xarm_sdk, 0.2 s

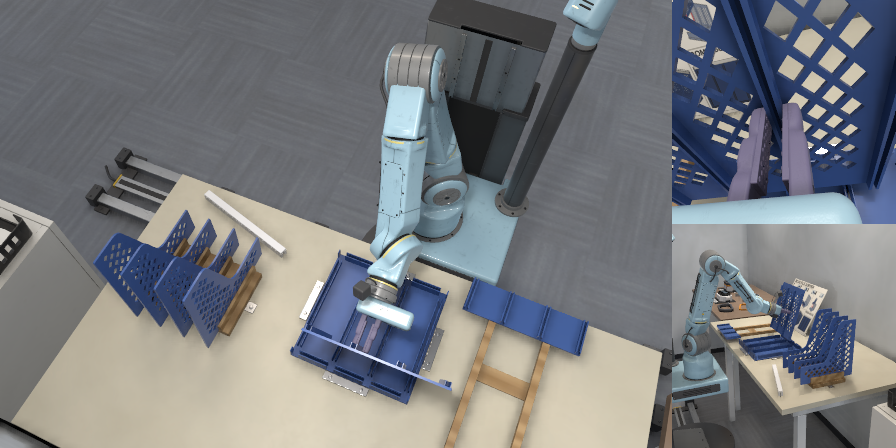R 552 -8 186, 95 0 -30, 0 -100 0, 10. Base. Camera 912 112 1252, -47 -21 -86, -40 92 -1
arm.set_servo_cartesian([552.2, -8.4, 186.2, -179.8, -72.4, 0.0])
arm.set_gripper_position(118)
base.move(0.0, 0.0, 0.0)

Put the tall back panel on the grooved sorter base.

arm.set_servo_cartesian([552.2, -29.3, 190.8, -177.7, -79.1, -2.1])
arm.set_gripper_position(0)
base.move(0.0, -0.2, 0.0)
